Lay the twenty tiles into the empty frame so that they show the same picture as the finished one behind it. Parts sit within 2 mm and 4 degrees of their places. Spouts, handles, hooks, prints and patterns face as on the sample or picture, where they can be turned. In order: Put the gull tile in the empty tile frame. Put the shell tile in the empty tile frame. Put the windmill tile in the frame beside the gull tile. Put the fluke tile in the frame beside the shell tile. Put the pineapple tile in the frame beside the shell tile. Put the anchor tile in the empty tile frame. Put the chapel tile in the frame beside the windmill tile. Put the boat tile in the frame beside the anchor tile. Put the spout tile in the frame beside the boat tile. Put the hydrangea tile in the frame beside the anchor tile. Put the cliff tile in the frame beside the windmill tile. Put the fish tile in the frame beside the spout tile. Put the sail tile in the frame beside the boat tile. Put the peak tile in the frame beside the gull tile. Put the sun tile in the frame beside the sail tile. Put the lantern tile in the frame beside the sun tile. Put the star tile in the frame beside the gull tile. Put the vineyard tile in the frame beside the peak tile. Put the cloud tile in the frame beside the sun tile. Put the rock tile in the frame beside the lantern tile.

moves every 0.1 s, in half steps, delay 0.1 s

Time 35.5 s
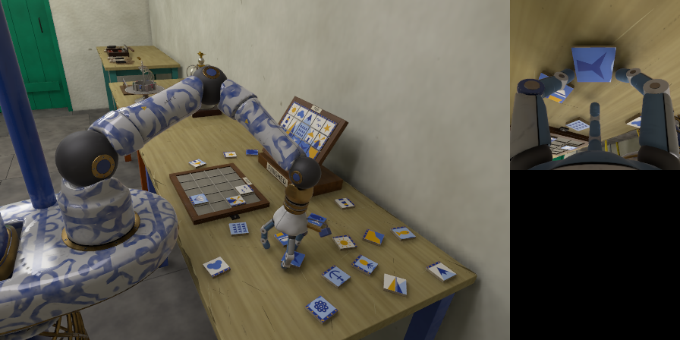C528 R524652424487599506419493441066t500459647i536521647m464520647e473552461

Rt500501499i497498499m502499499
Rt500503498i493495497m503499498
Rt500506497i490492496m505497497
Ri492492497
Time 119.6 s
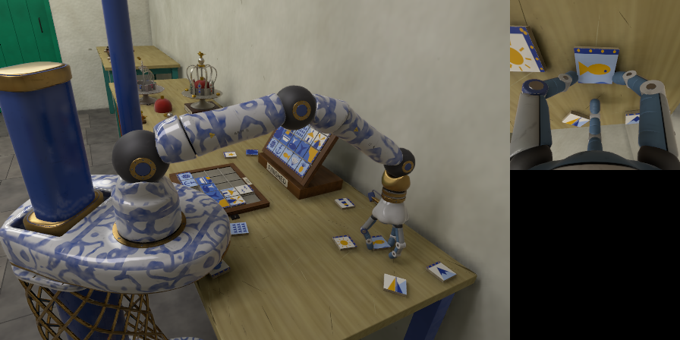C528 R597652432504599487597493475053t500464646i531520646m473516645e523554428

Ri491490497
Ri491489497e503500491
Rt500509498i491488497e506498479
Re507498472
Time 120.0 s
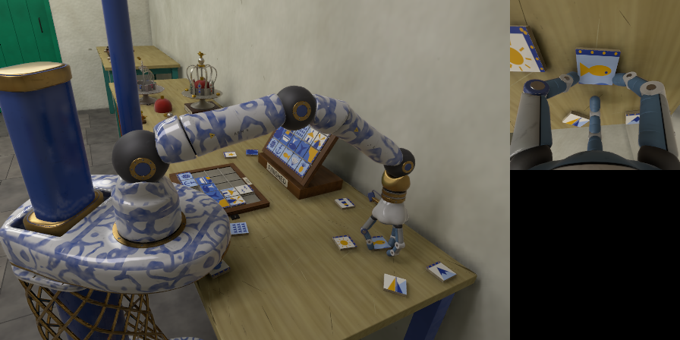C528 R597652432503599487597493475047t500466646i529521646m479512643e523554428

R496498501e506494475
R489486506500498500500i492487497e497478486
R477472512497492499500e487456500
R453466522497482499500e472432511
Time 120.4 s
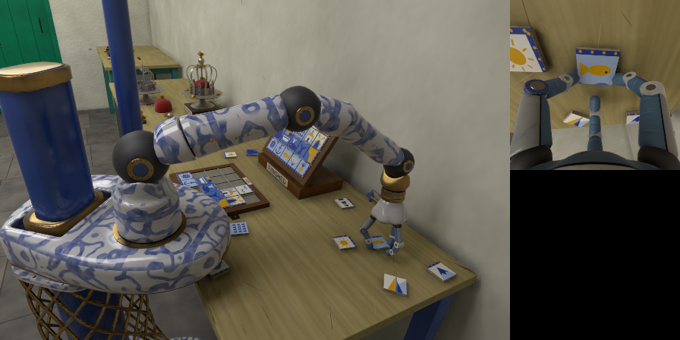C528 R597651433503599487597493475047t500465647i529521646m480512643e524552423

R431468534497476499500e461420517
R416470539497470499500
R405474545496466499500
R401480546496464499500
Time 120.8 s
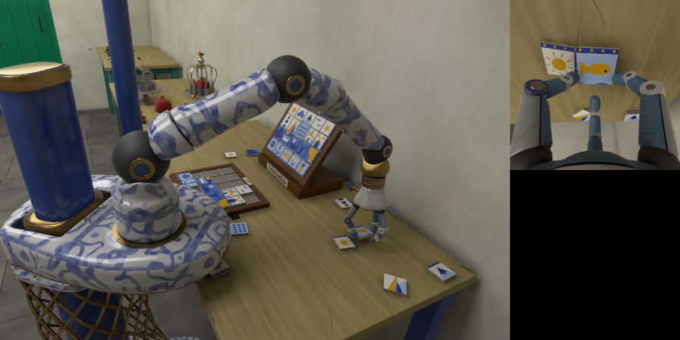C528 R584645439508599486599491492047t500465647i530520646m480512643e516536426

R401484546496464501500i492487496
R401486546496466501500
R401488546497466499500
R401490546497464499500
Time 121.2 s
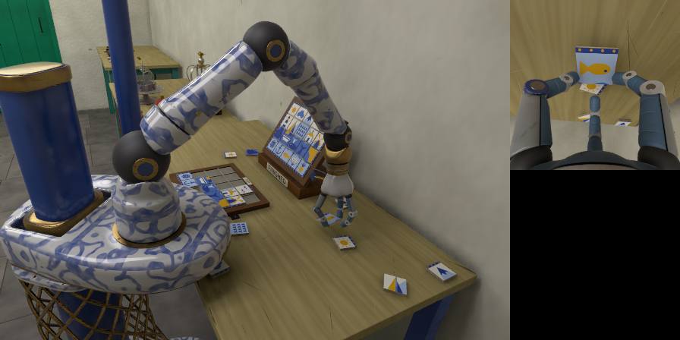C528 R563641449513598485598490518047t500465647i530520646m480512643e504522431

R401490546497464499500
R401492546497466499500
R401494546497466497500
R401494546497464497500
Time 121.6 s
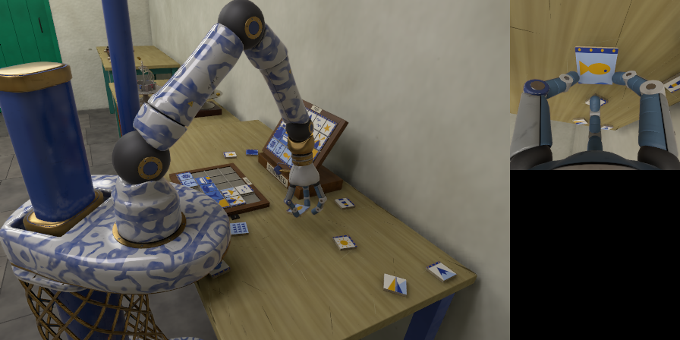C528 R542639459519597488589488543047t500465647i531519646m480512643e491513437

R401494546497464499500
R401496546497464499500
R403496545499464496500
R401496546499464496500
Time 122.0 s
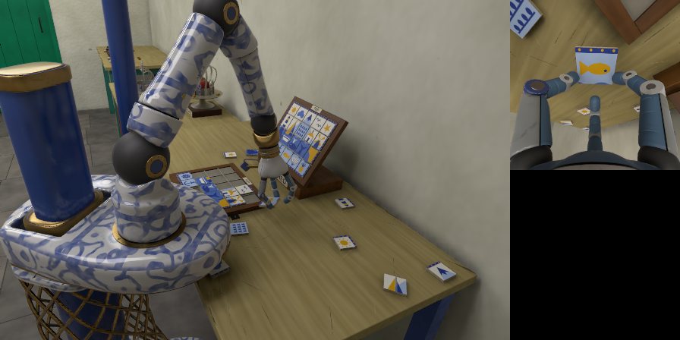C528 R521638469524597491574487566047t500465647i531519646m480512643e478508443

R401498546499466498500i492487496
R401500546499464498500
R401500546499464498500
R401500546501464496500
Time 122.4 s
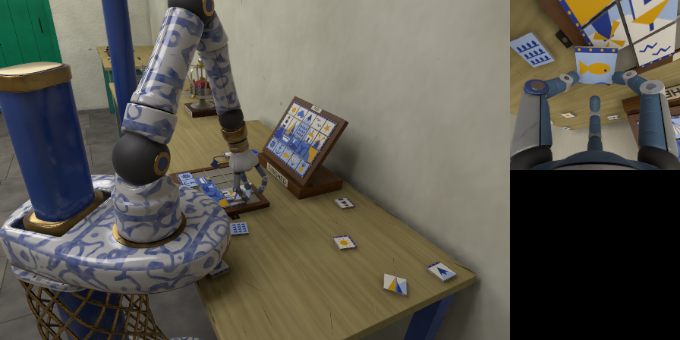C528 R500638479529596498554486583047t500465647i531519646m480512643e464506447

R403502545501464496500
R403502545501464497500
R405504545501466497500e462504513
R410504541501468497500e465506514
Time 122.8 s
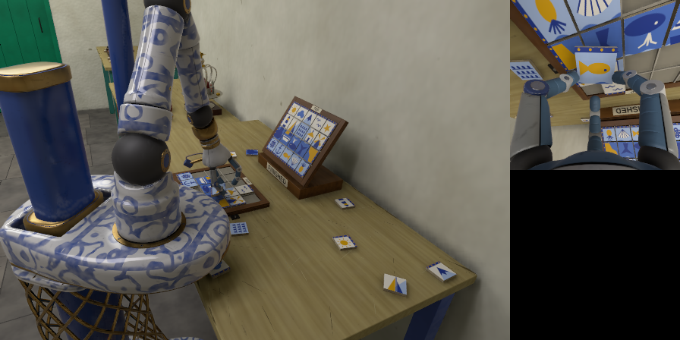C528 R480638489532595506530484594047t500465647i531519646m480512643e452506451

R422506537501470497500e467508513
R438508529502476499500e479510511
R456508521500484500500e493510511
R475506513500490500500e501506510
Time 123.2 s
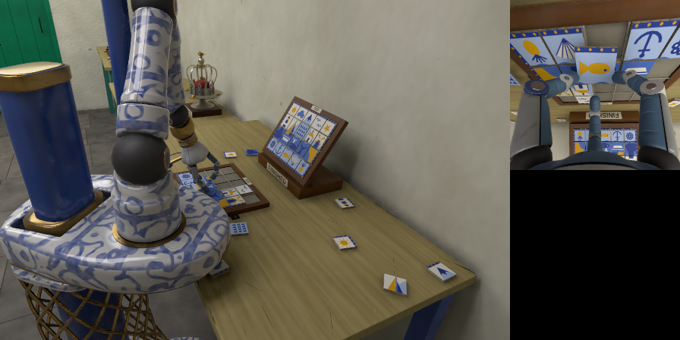C528 R463640497532594513509483598047t500465647i531519646m480512643e445508454

R487504506e504504507
R494502502501498502500e505502503
Re503502501
hold
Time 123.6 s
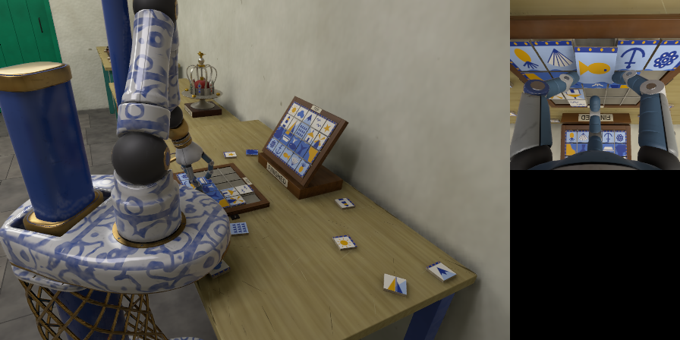C528 R459641499531594515505483598047t500465647i531519646m480512643e445509455

R501500497
hold
hold
R500500500
R502508499494498508500
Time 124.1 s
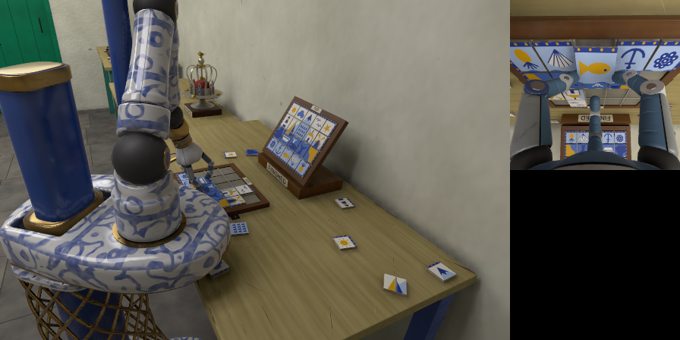C528 R459641499531594515504483598047t500465647i531519646m480512643e445509455

R504514499491498516500
R504516501492498515500
R502514499t500507498i493492498
R497512499t500502499i498497499
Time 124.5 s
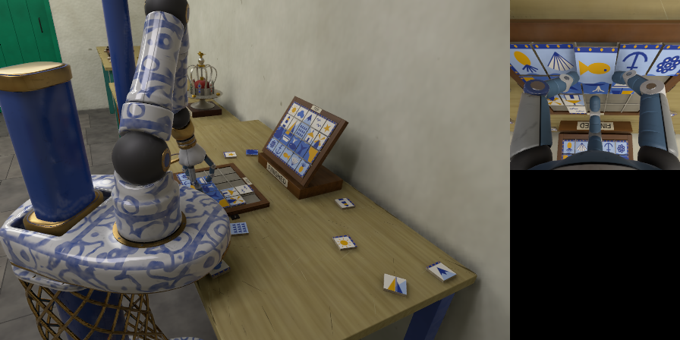C528 R460644499523597511504488599047t500465647i532519646m480512643e452510457

R497508499t500499500i501500500
R500504500t500499500i501500500m499501500
R499502498t500498500i502500500m498501500
Rt500498500i502501500m497502500
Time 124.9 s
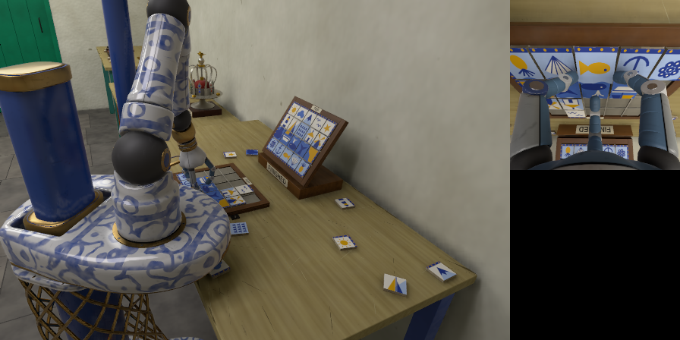C528 R459646499522597511504488599050t500463647i533520647m479512643e452511458

R500500500t500494500i506502500m492504501
R500498500t500491500i510504500m487508502
Rt500491500i511504500m487507503
R500498500t500497500i509504500m491505502
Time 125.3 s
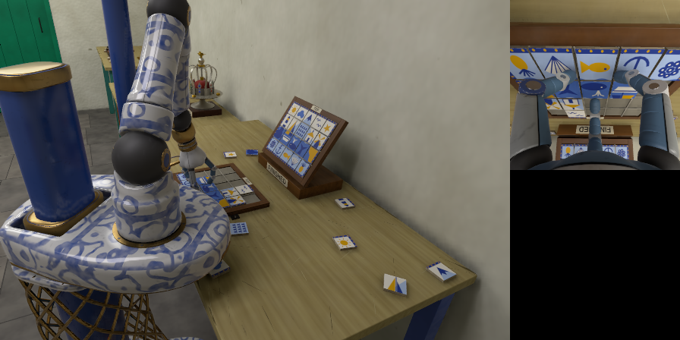C528 R459646499522597511504488599057t500460647i534521646m474515644e452511458

Rt500501500i507503500m495503501
hold
hold
R500490500i501500501
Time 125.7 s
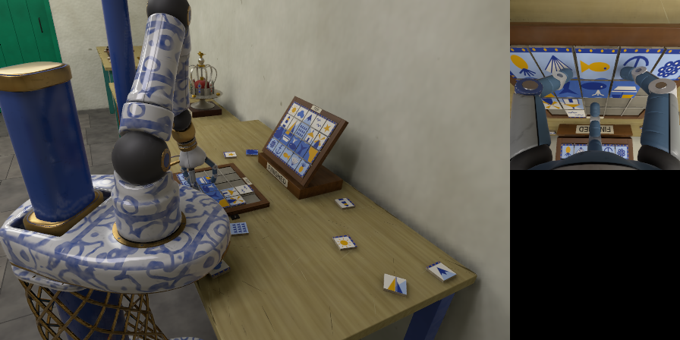C528 R459645499522597511504488599075t500455647i543525646m463521646e452511458

R500480500
R499474498i496498501
R499472498i494497500
R500474500i494497500
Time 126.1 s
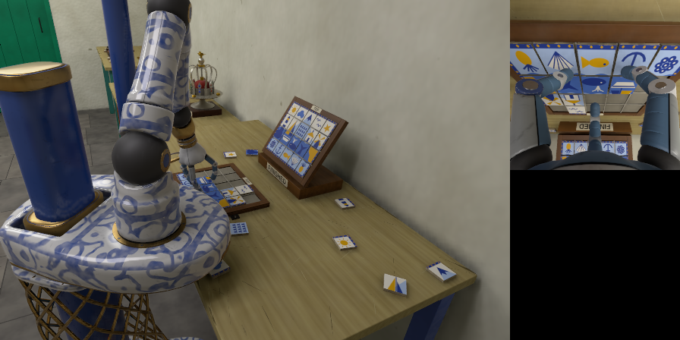C528 R459642498522597511504488599076t500456647i544525647m463522646e453509455

R500478500
R500486500
R500492500
hold
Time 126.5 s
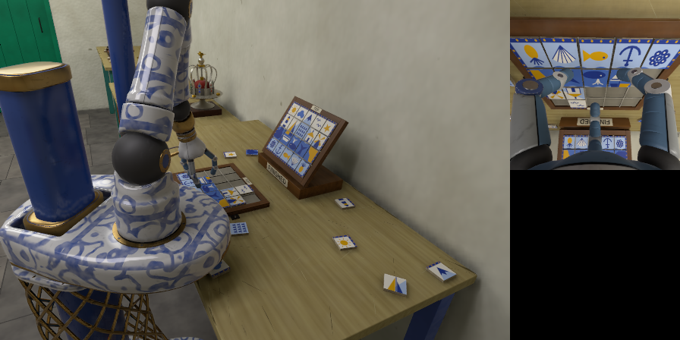C528 R459637498522597511504488599072t500456647i539522647m463522646e454506452

hold
hold
B500500503
B501501511
B502503524
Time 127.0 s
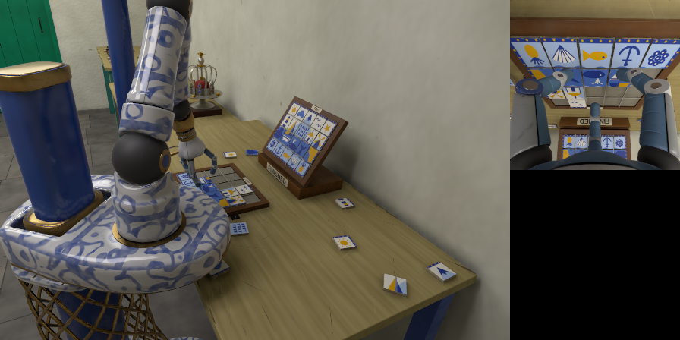C528 R459637499522597511504488599072t500456647i538522647m463522646e454506451

B503505537
B504507548
B505508557
B506509566
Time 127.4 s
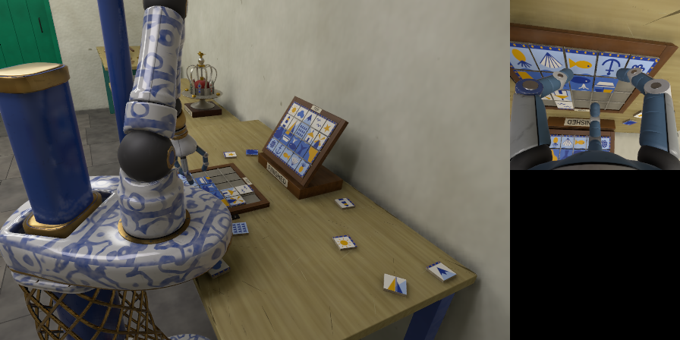C528 R450637503521597513492488599072t500456647i538522647m463522646e451506455

B507510573
B507510577
B506510578
B506511578
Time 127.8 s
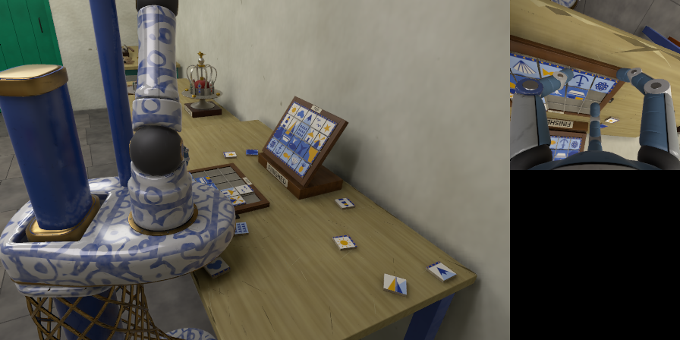C528 R432637509518597517471488595072t500456647i538522647m463522646e444506462

B507511576
B506510572
B505508565
B505507557
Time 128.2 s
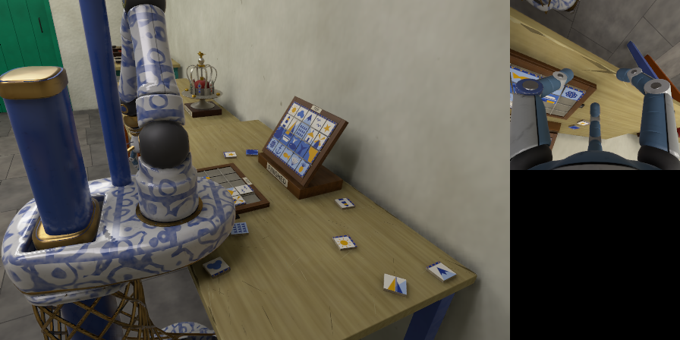C528 R416637510514597521453488588072t500456647i538522647m463522646e435506467

B504506547
B503505535
B502503523
hold
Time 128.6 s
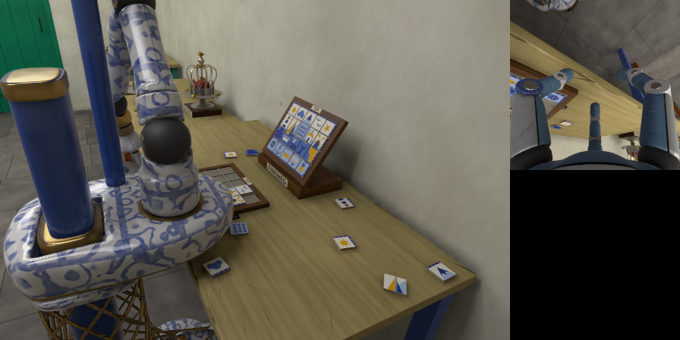C528 R403637509511597522440488579072t500456647i538522647m463522646e429506469

hold
hold
hold
R518500505
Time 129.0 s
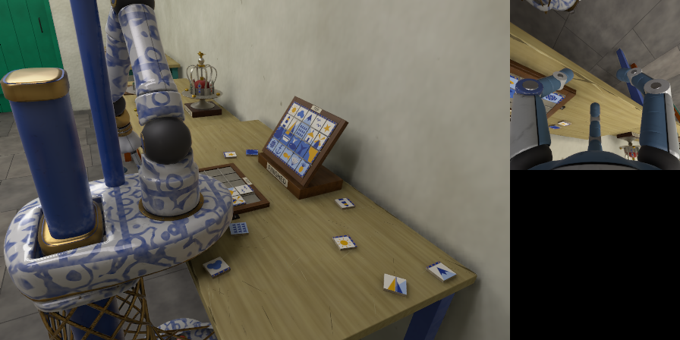C528 R402637509510597523440488579072t500456647i538522647m463522646e428506469

R541498511497500501500
R564498518495500502500
R583498524492500503500
R597498527492500503500
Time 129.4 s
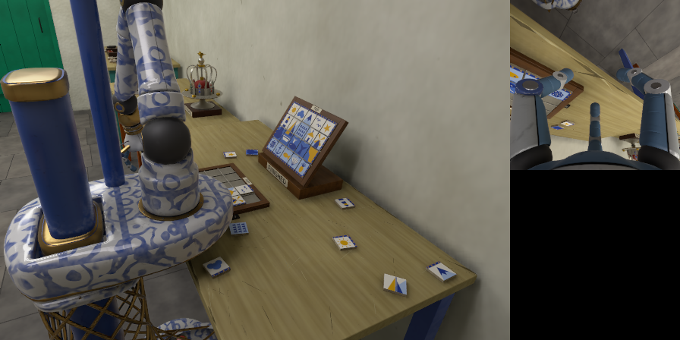C528 R412637512509597520440489579072t500456647i538522647m463522646e433505470

R607498529492500503500
R610498526492500503500
R613496524492500503500
R614496521490498503500
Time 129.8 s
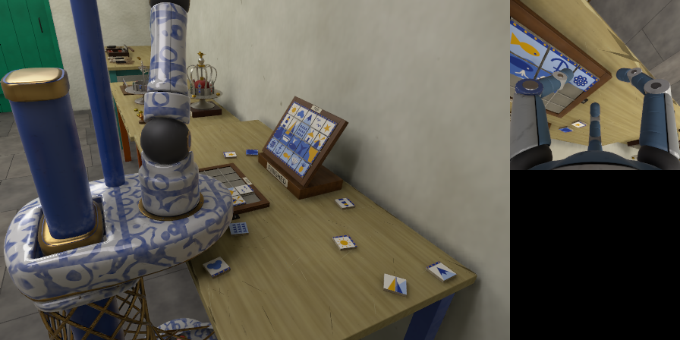C528 R434637517506599514440492580072t500456647i538522647m463522646e449505473

R615498514490498503500
R614500510492500503500
R615498502492500503500
R614498493492500503500
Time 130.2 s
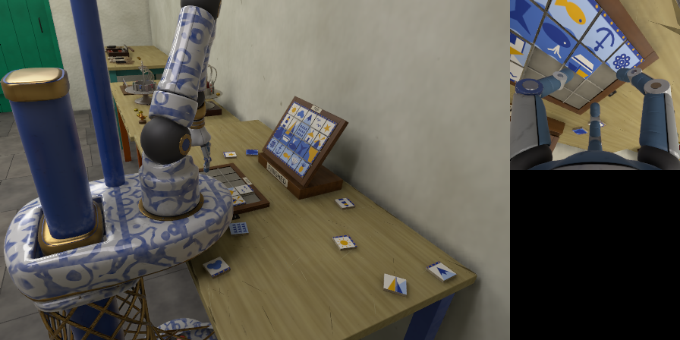C528 R458636520504600508439496579072t500456647i538522647m463522646e468506472

R613498484492500503500
R613498475492498503500
R610498465492498503500
R603500454493500502500
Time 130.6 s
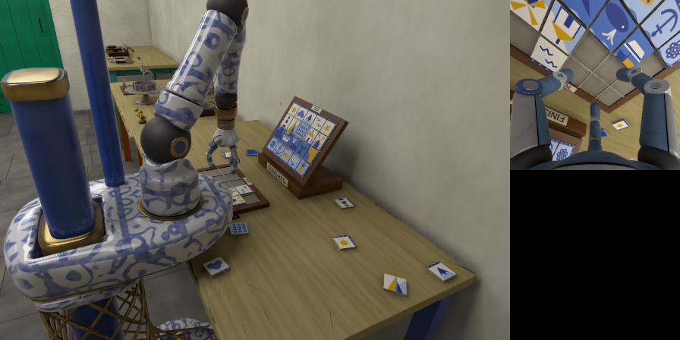C528 R483636516500600502439499579072t500456647i538522647m463522646e484508467

R598500446494500500500
R595500436496500500500
R593500431496500500500
R586502426496498500500
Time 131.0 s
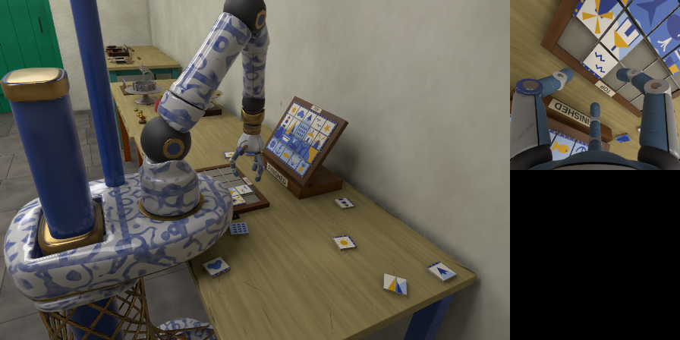C528 R503636504499600498439501579072t500456647i538522647m463522646e494509457

R583502423
R581502418
R578502414498500499500
R576502416
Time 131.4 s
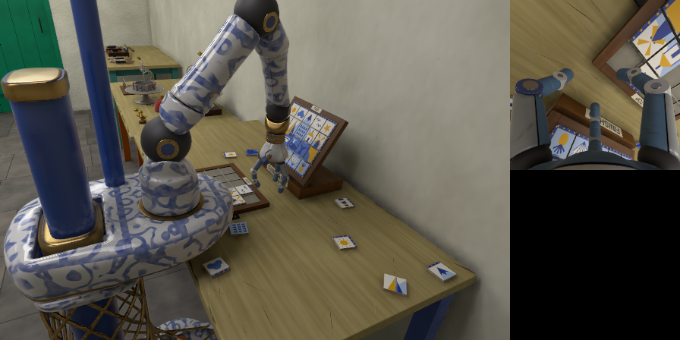C528 R521637487499600497438502578072t500456647i538522647m463522646e501509446

R576502416500500500500
R574502415
R573504412503500499500
R573504412503498497500
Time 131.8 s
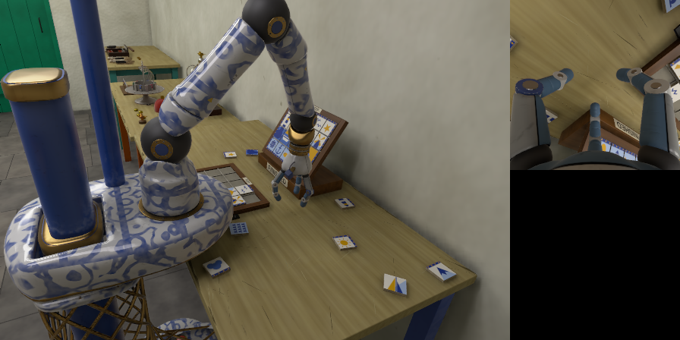C528 R537637469498600497438501578072t500456647i538522647m463522646e505510434

R574504413503498497500
R574504413503500497500
R574506413505500498500
R574506413506500496500
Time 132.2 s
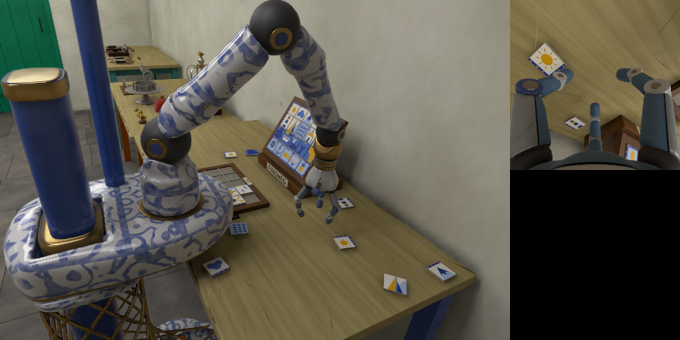C528 R553638450499600500437500578072t500456647i538522647m463522646e509514421

R576506414506500496500
R577506416506500496500
R579508417506500496500
R579508417506498496500
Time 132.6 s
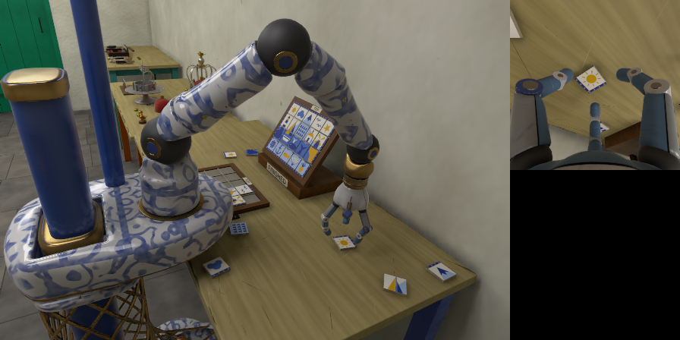C528 R567639434501600504437497577072t500456647i538522647m463522646e513521407

R579508419508498497500
R574510426508500495500
R566510434507500494500
R554510450504500495500
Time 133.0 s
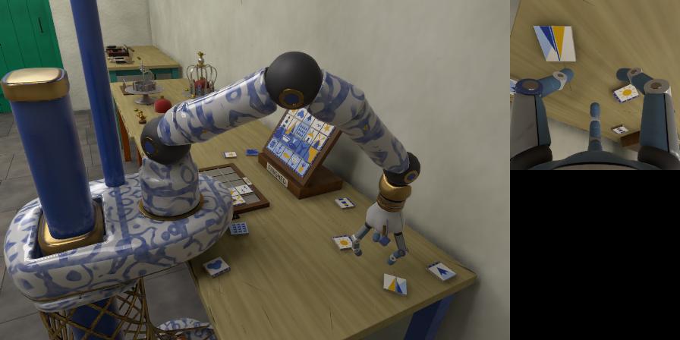C528 R586642415503599511436494577072t500456647i538522647m463522646e517532395

R542508463503500497500
R526506478
R513506490
hold
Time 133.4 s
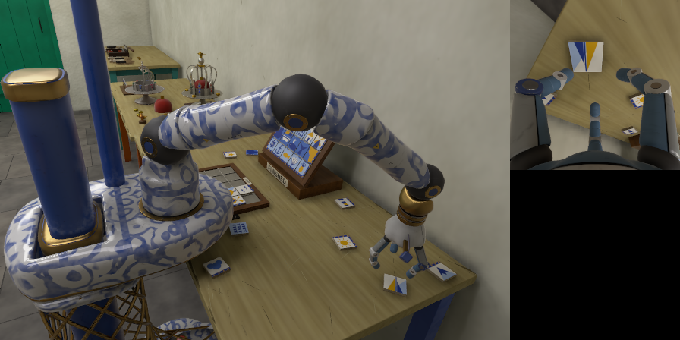C528 R593643408504599513436493576072t500456647i538522647m463522646e520540391

R502500501
hold
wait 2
R504508500
R510518497500502500500
